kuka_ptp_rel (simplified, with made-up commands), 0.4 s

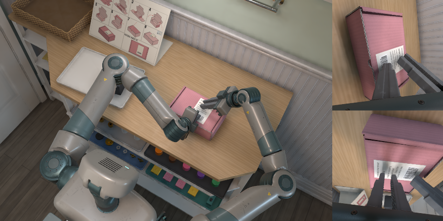R joints 81 30 -68 87 -76 74 -36, 678 -23 959, 0 64 -77, -100 1 0, 16. L joints 99 13 -96 123 -130 98 19, 608 -23 956, 74 0 -67, 67 -1 74, 0. Torso joints 599. Base. Camera -109 -291 2224, 45 27 -85, 54 -84 2

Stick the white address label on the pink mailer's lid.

R: PTP_REL {A1 3.43, A2 5.03, A3 3.18, A4 -2.75, A5 5.06, A6 6.92, A7 -4.39}
R: GRIP(59.7)
L: PTP_REL {A1 4.53, A2 10.63, A3 3.88, A4 4.50, A5 5.23, A6 -1.80, A7 -6.62}
L: GRIP(60.0)
